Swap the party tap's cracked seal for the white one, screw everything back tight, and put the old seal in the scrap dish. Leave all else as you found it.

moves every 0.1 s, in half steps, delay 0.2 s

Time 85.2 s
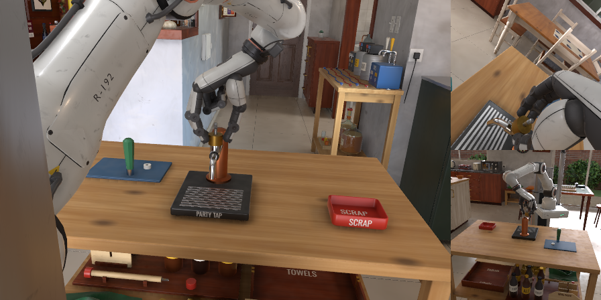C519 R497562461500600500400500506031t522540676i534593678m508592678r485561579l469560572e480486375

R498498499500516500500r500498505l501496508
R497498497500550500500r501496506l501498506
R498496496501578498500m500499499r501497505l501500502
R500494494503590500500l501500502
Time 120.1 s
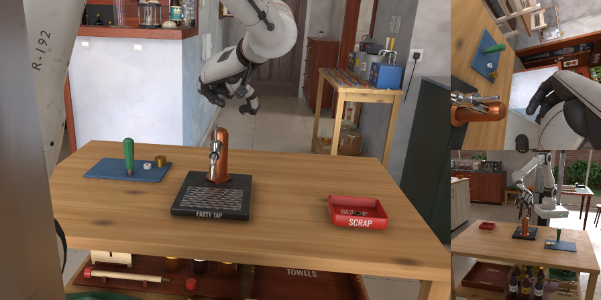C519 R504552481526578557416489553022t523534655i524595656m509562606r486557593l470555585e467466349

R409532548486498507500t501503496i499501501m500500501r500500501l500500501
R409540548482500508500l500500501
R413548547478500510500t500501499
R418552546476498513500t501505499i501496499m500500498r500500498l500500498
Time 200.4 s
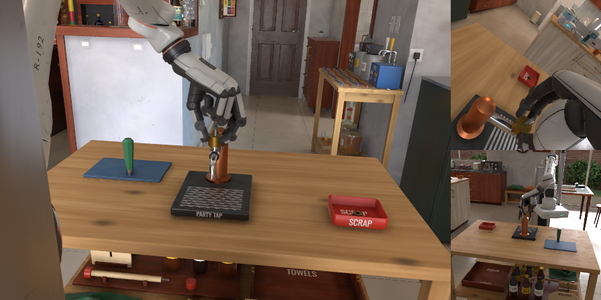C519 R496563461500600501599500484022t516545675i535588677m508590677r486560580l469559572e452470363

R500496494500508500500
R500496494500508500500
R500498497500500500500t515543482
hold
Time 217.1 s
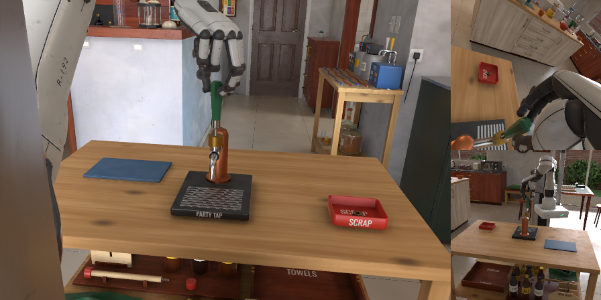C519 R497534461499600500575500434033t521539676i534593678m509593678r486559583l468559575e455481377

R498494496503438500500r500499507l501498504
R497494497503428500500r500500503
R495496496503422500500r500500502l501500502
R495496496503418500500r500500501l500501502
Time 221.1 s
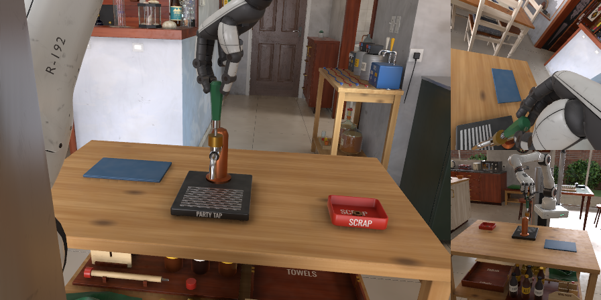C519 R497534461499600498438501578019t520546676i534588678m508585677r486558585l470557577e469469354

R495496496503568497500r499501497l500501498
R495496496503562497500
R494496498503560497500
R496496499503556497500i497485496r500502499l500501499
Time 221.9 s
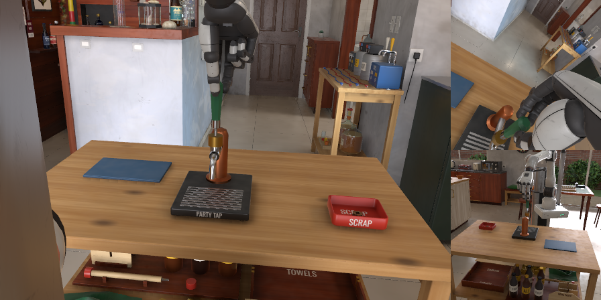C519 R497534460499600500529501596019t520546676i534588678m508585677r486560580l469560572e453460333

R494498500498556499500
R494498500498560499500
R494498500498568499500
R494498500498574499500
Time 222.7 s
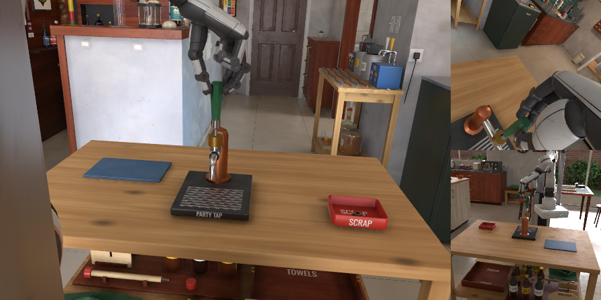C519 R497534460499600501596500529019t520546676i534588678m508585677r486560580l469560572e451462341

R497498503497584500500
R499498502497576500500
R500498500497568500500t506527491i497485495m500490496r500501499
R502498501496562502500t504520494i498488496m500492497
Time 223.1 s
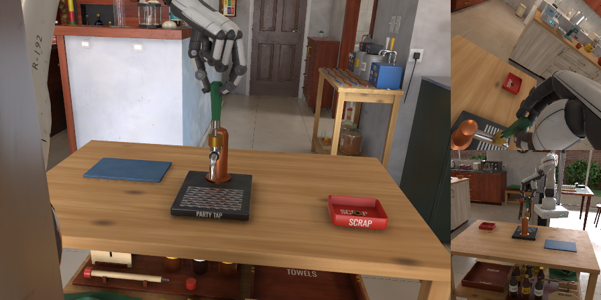C519 R496534460500600501594500466019t520546676i534588678m508585677r486560580l469560572e452469361

R500500500499538502500t501507498i499496499m500497499r499500500
R500500500499516502500t499500500i500501500m500501500r500499500
Rt500499500i500501500m500501500
Rt500498500i500502500m500502500
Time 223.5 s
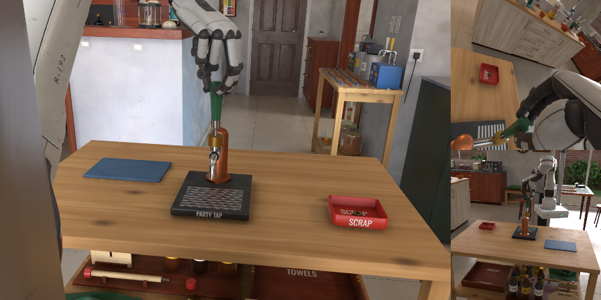C519 R496534460500600501576500435020t520545676i534589678m508586678r486561579l469560572e455479376

Rt501498500i500502500m500502500
Rt501495500i500505500m500506500r500500502l500499502
Rt501496500i500504500m501507500r500499505
R500498497500498500500i500502500m501505500l501497507
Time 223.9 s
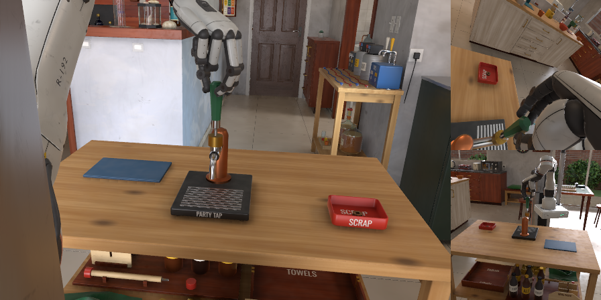C519 R496534461500600500575500434026t520543676i534591678m508589678r486560580l469560572e455480377

R500496497500478500500t501499500m501501500r500498509l502496506
R500496497500452500500l501498507
R498494496502436501500r499500505l501499506
R497496495503428500500r500500503l501500503
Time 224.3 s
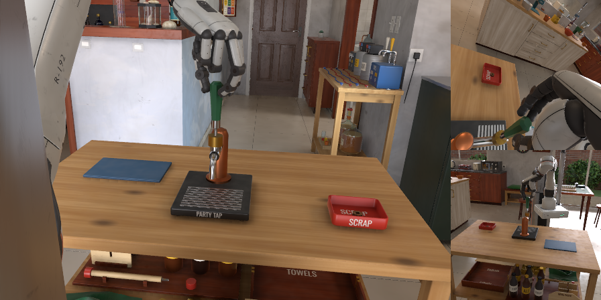C519 R496534461500600499582500443034t521539676i534594678m509594678r486558588l470555579e455479375

R495496496503422500500r500500503l501500502
R495496496504416501500l500500501
R498496496504412501500r500499502
R500496494504412501500
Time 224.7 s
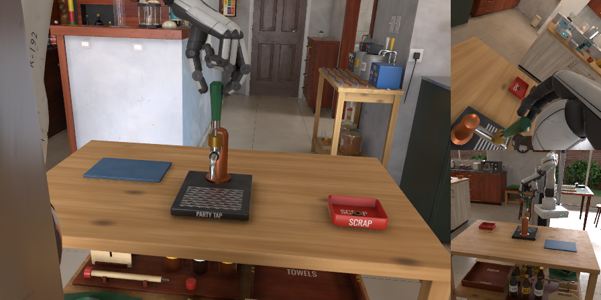C519 R496534460500600498600500496034t521539676i534594678m509594678r486558593l470555584e452468358

R498494496504416501500
R501494496504420501500
R501496496504426501500
R503496497504434501500
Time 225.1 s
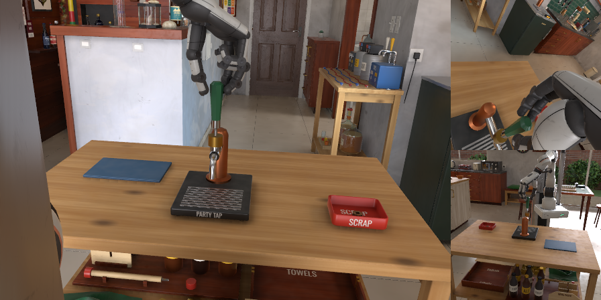C519 R496534460499600498582502557034t521539676i534594678m509594678r486557594l469555585e451461339

R503496497504442501500
R504496498503446500500
R504498498503450500500
R501498498503450503500
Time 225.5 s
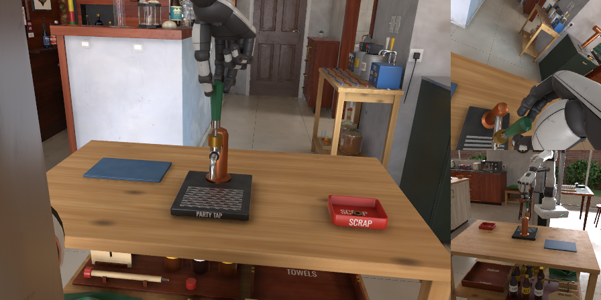C519 R496534460500600499545501589034t521539676i534594678m509594678r486557594l469555585e452460332

R501498498503450503500
R501498498502448501500
R501498498502444501500
R503498500500440503500
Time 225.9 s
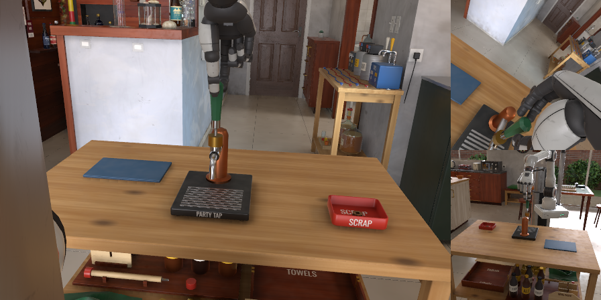C519 R496534460501600499508500600034t521539676i534594678m509594678r486557594l469555585e454460334

R503498500500434503500
R503500500500430503500
R500500500500424503500
R500500500500420503500
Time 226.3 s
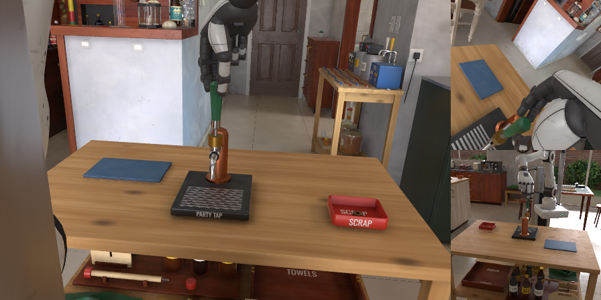C519 R497534460501600500461500592034t521539676i534594678m509594678r486557594l469555585e460463342

R500500500497418503500
R502500501497418503500t500501500i500496499m500498500
R499500502497426503500t500504500i500493499m500495500
R498500499497432503500i500494500
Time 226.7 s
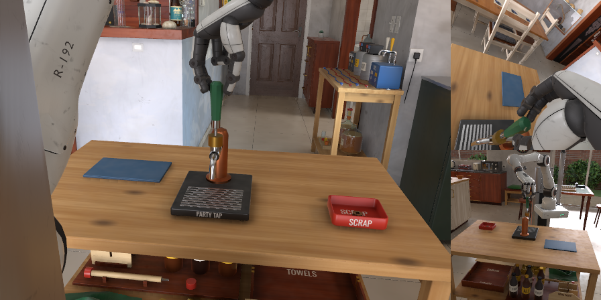C519 R497534460501600501416500554033t521539676i534594678m509594678r486557594l469555585e471471357

R497500500496450502500i500501500m500495500
R499500502496478502500t500503500m499500500
R498500499m500501500
Rt500503500
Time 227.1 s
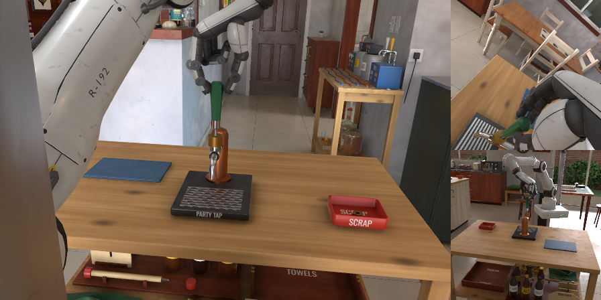C519 R497534461500600501401500514025t521543676i534591678m509589678r486557594l469555585e479483372

Rt500499500m500499500
Rt501510498i499495499m500494498r500501497l501501498
R498498496500504500500t502521494i498490498m499489496r500500496l501501496
R498498496500526500500t502524492i498489497m499489495r500500496
R498496496501552498500t503524492i498489497m500489496r500500496l501501496
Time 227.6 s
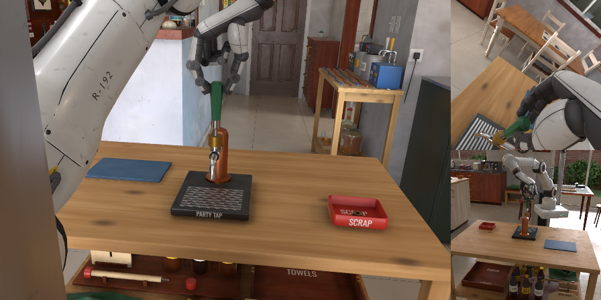C519 R497534461499600500401499513024t521545676i534591678m509589678r486557594l470555584e480485374

R497496495501568498500t503526491i498488496m500488495r500500496l501501497
R497496495501574498500r500500496l501501497
R497496495503580500500r500501496l500501497
R497496495504584498500r500501496l500501497
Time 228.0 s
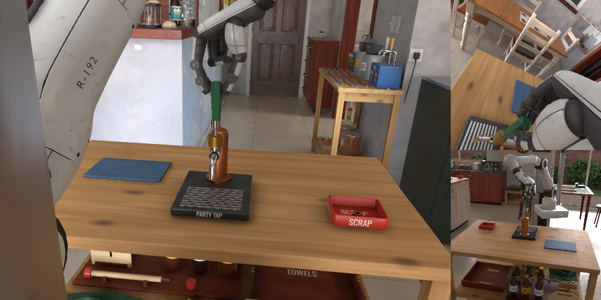C519 R497534461500600499411500545020t521547676i534589678m509587677r486557588l470557579e476476364

R495494493503584497500
R494494495503578497500r499501496l500501497
R495494496503570497500
R495494496503564497500
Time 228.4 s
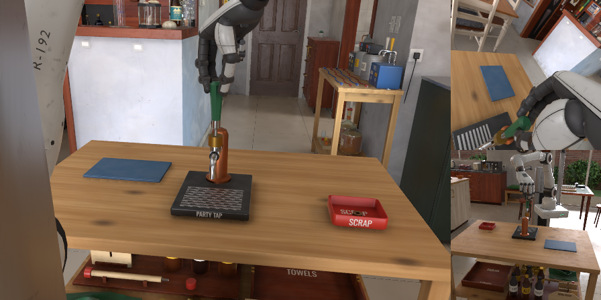C519 R497534460499600498453501588020t521547676i534589677m509587677r487558583l470558575e465465347

R494494498503560497500r500502498l500501499
R494494498503556497500
R494494498501552496500
R496494499500550497500
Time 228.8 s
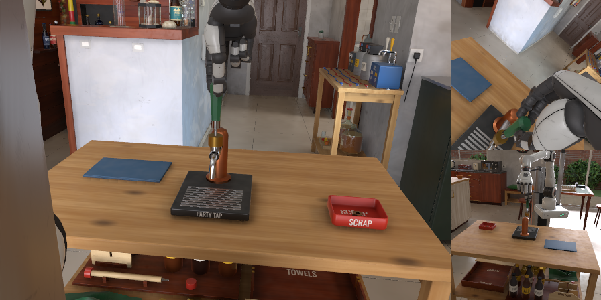C519 R497534460498600499501501600020t521547676i534589677m509587677r486559580l469559573e456461336

R496494499500552497500
R494494500500552497500
R493494499500554497500
R494494500500558497500
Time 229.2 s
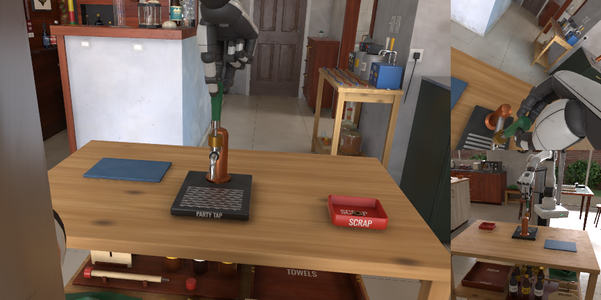C519 R497534460499600500539501592020t521547676i534589677m509587677r486560580l469560572e452460332

R494494500500564497500
R494494500498570499500
R496494502498576499500
R496494502498582499500
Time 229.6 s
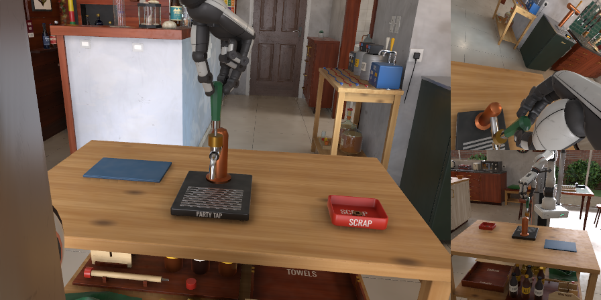C519 R496534460499600500575500566020t520547676i534589677m508587677r486560579l469560572e451460334

R497494503498588499500
R497494503497588497500
R497494503496582499500
R499496502497578500500
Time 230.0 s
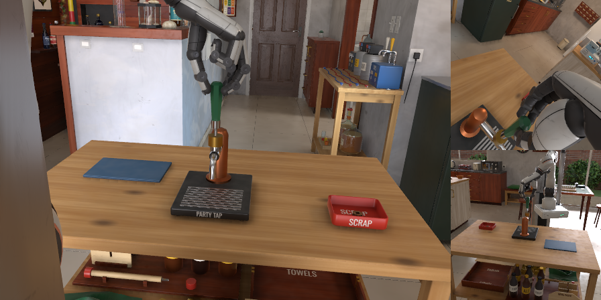C519 R496534460499600501599501510020t521547676i534589677m508587677r486560579l469560572e451464349

R500496500497572500500
R500494500497566500500t504524491m500489495r499501500
R500496500499548502500t502512496i499494498m500495498r500501500
R500496500500522500500t499500500i499500500m499500500r500499500
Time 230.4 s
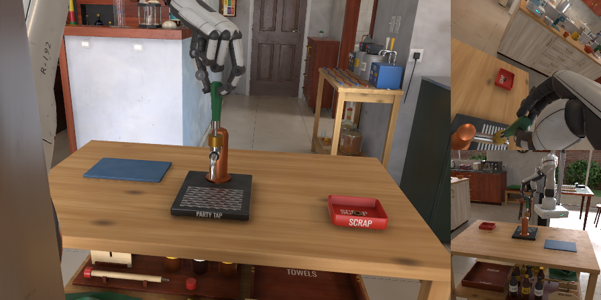C519 R496534461500600501588500453020t521547676i534590677m509587677r486560579l469560572e453474369

R501496498500506500500t500499500i500501500m500501500r500499500
Rt500498500i500501500m500501500
R500496497499500502500t500498500i500502500m501502500
Rt500497500i500503500m500503500
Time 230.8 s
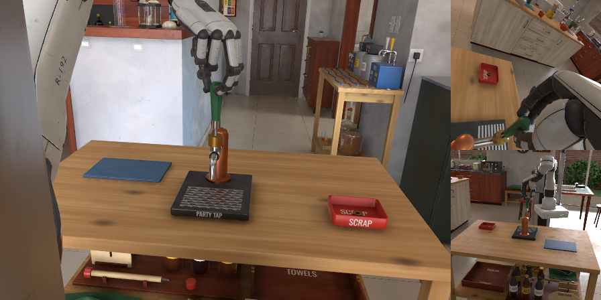C519 R496534461500600500575500434023t520546676i533591678m508589678r486560580l469560572e455480377

Ri500503500
Ri500501500
R500498497500484500500t501497500i500499500m500501500r500500505l501497504
R500498497500458500500m500501500r500499505l500498504
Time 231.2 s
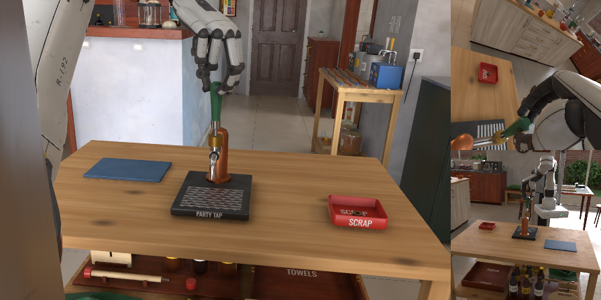C519 R496534461500600500575500434029t520543676i534594678m508592678r486559580l469560572e455481377

R498496496502440501500r500498510l500499506
R497496495503430500500t501499500l500499503
R497496497503424500500i500501500m501501500r500499506l502497505
R497496497503420500500r500500503l501498504
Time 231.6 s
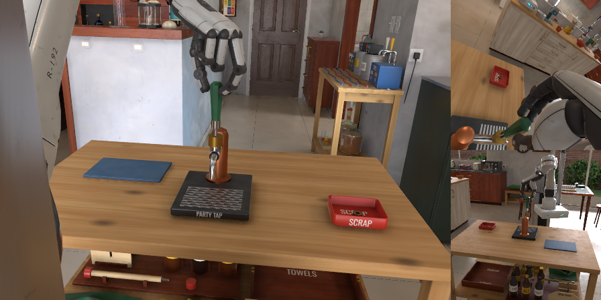C519 R496534461499600499590500457032t521540676i534593678m508593678r486558586l469558577e453474369

R498496496503416500500r500500503l501499504
R498496493504412501500
R500496494504412501500l500500502
R501496496504416501500
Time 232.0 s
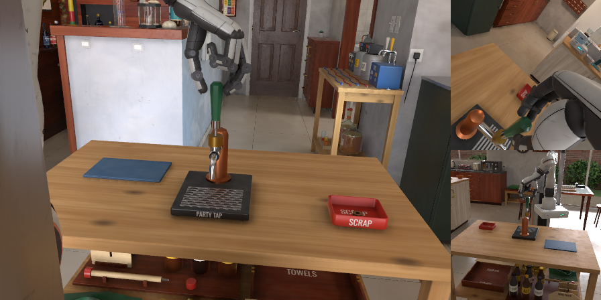C519 R496534461500600498599501515033t522539676i534594678m509594678r486557593l470555582e451464350

R500496497504424501500
R501496496504432501500
R503496497504442501500
R504496498504446501500
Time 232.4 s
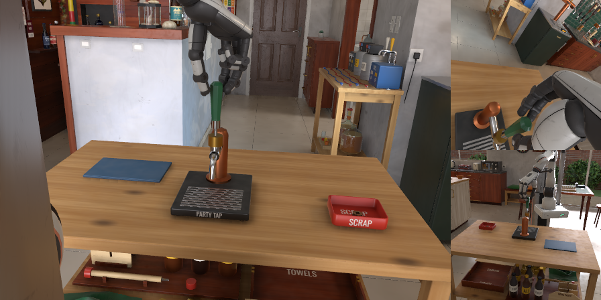C519 R496534460500600498570502571033t522539676i534594678m509594678r486557594l470555584e451460335

R503498497503448500500
R503498497502450501500
R501498498503450503500
R503500500503446503500
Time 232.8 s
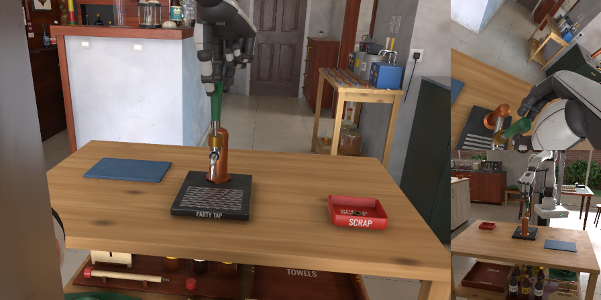C519 R496534460501600499534501594033t522539676i534594678m509594678r486557594l470555584e452460332

R501500498502444501500
R501498498500442503500
R503498500500438503500
R503500500500432503500
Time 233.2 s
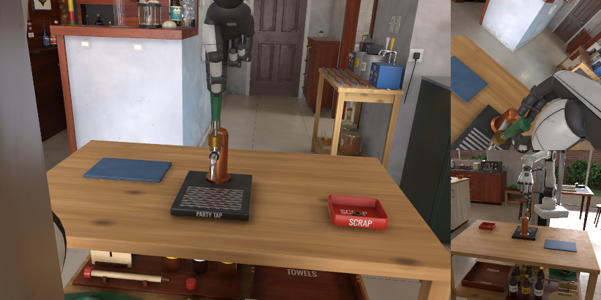C519 R497534460501600500495500600033t522539676i534594678m509594678r486557594l470555584e456461336

R500502500500424503500
R502500501500420503500
R502500501499418502500
R500500500497418503500m500499500
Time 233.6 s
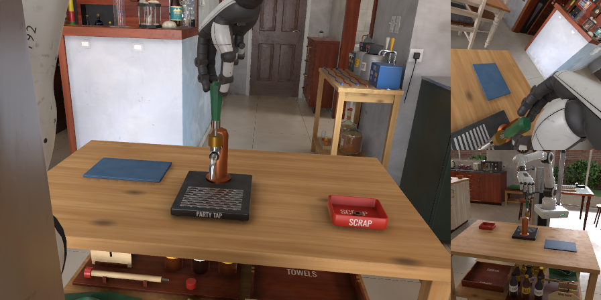C519 R497534460501600500446500584033t522539676i534594678m509594678r486557594l470555584e465465347

R500502500497424503500t500503500i500496500m500495500
R500502500496430502500
R497500500496442502500i500496500m500495500
R497500500496470502500t500503501i500496500m499500500
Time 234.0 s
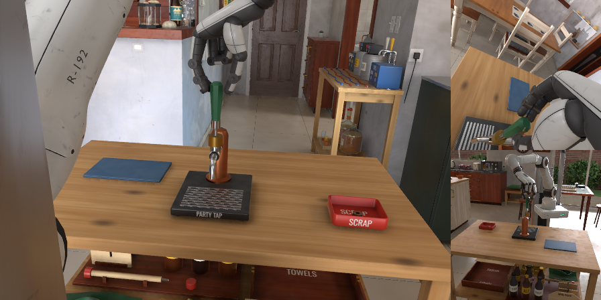C519 R497534460501600502408500539032t522540676i534594678m509593678r486557594l470555584e475476364

Ri500501500m500501500
Rt500503500i500501500
Rt500506500
R497500497500500500500t500502500i500499500m500499500
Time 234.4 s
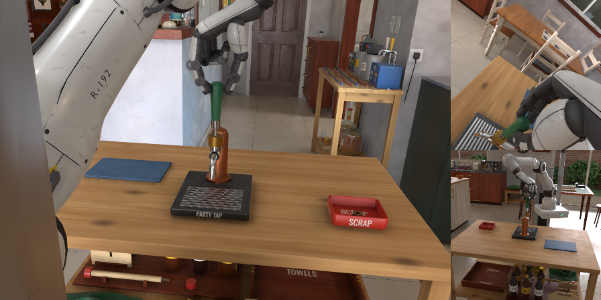C519 R497534461500600501401500514025t522544677i534590678m509590678r486557594l470555584e480485373

Rt501513496i499494498m499494497r500500498l501500498
R498498496500518500500t502523492i498488497m499489496r500500496l501501496
R498498496500544500500t503530489i498486496m499487495r500500496
R497496495500562500500r500500496l501501496
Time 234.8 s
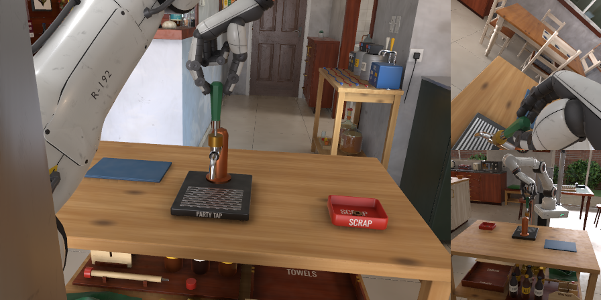C519 R497534461500600500401500514023t522546677i534590678m509589678r486557593l470555584e480485373

R497496495501574498500r500500496l501501497
R497496495504582498500r500500496l501501497
R497494495504584498500r500501496l500501497
R495494496504584498500r500501496l500501497
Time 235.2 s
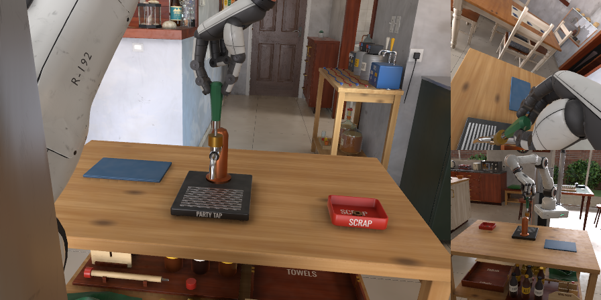C519 R497534460500600498415501553020t521547676i534589678m508588677r486557588l470557579e474474361

R495494496503578497500
R495494496503572497500r499501496l500501497
R494494498503566497500
R494494498503562497500
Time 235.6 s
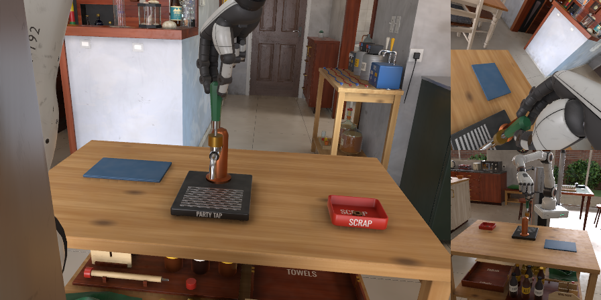C519 R497535460499600499461501592020t521547676i534589678m508588677r486558583l470558575e463464345

R494494498503558497500r500502499l500501499
R496494499501554498500
R494494500500552497500
R494494500500550497500i497486496r499502499
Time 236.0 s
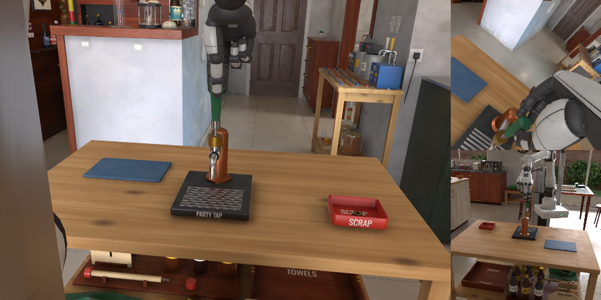C519 R497535460499600500508500600020t521547676i534589678m508588677r486559580l469559573e455460335

R494494500500552497500
R494494500500554497500
R494494500500558497500
R494494500498562499500
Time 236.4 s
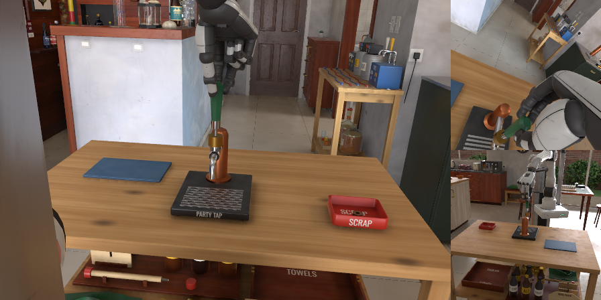C519 R497535460499600500545501589020t520547676i533589678m508588677r486561580l469560572e452460332

R496494502498568499500
R496494502498574499500
R496494502498580499500
R497494503497588497500
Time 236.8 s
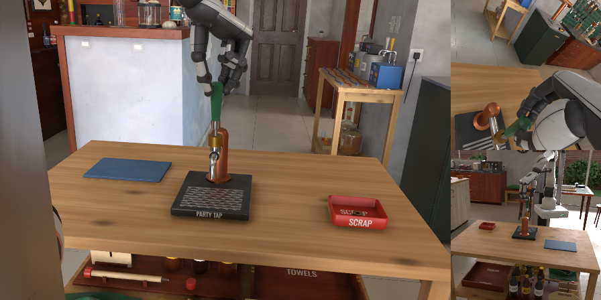C519 R496535460499600501581501559020t520547676i533589678m508588677r485561580l469560572e451460336

R497494503496588499500
R497496503497586500500
R500496503497582500500
R502494501497574500500
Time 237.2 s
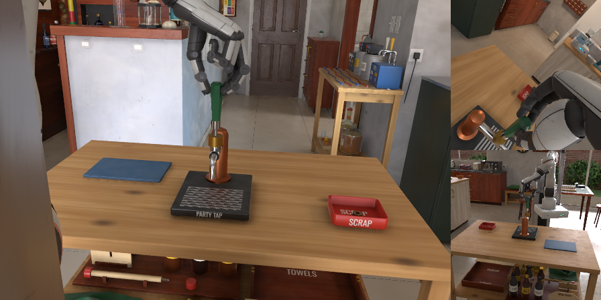C519 R496535460500600501600500500020t520548676i533589678m508588677r485561580l469560572e451465353

R501494498497568500500
R501496498499556502500t503517494i499491497m500493497
R501496498499530502500t500503499i500498499m500499499
R501496498499510502500t500499500i500501500m500501500
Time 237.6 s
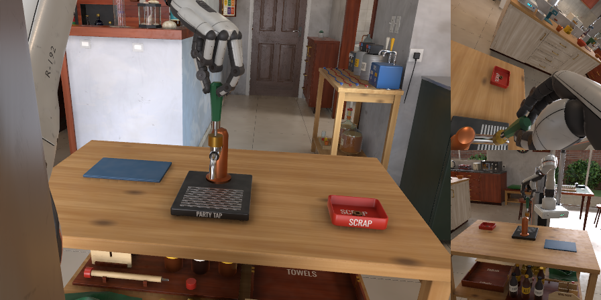C519 R496535461500600500584500446020t521547676i533589678m508588677r485561580l469560572e454476372

R500496497500502500500t500499500i499502500m500501500
R500496497t500499500i499502500m500502500
Rt500498500i500502500m500502500
Rt501494500i500504500m500505500r500498503l501498503
